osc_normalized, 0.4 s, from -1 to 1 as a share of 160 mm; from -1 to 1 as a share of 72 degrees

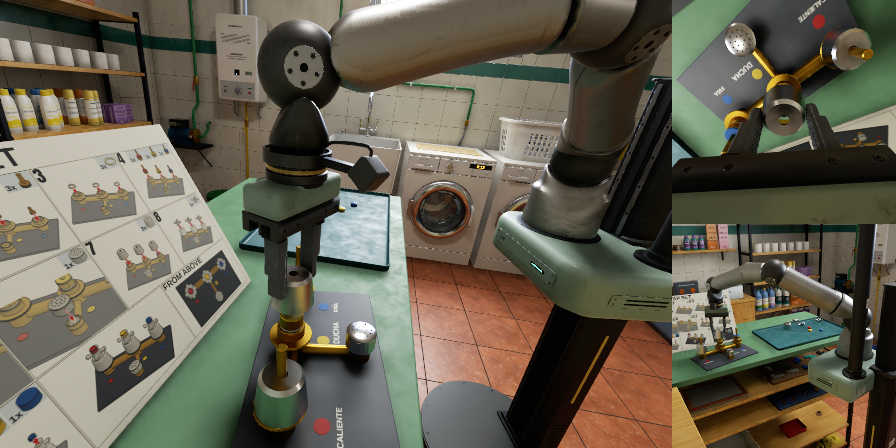R 606 330 1001, 0 0 -100, 54 84 0, 47. Base. Camera 578 654 1210, -5 -92 -39, -100 2 8

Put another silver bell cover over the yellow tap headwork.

[0.000, -0.004, -0.096, 0.000, 0.000, 0.000, 0.32, 0.000, 0.000, 0.000]
